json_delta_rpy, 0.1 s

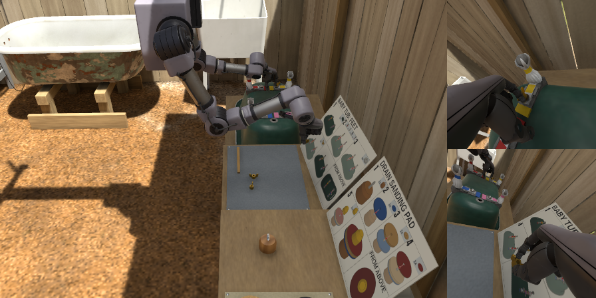R 526 -161 169, 0 0 -100, 57 82 0, 3, tips 16 34 124, 21 58 125, 5 45 63, -12 43 56, -28 40 51. L 445 517 50, 4 4 -100, -62 -78 -6, 31, tips 15 -15 125, 23 -79 126, 5 -43 74, -11 -40 66, -27 -38 59. Base. Camera 236 -1461 1111, -3 80 -60, 100 1 -3

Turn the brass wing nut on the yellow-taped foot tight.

{"right": {"grip": 0.00}, "left": {"position": {"x": 4.1, "y": 7.5, "z": 0.1}, "grip": 0.30}}
